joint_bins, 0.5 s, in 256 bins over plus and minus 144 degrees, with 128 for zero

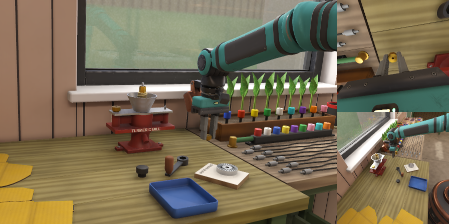R joints -3 16 92 0 72 -9, 804 45 48, 0 0 -100, -21 98 0, 23. Camera -183 552 372, 91 -34 -23, -34 -94 7

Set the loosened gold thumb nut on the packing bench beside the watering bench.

128 128 129 128 127 129 0
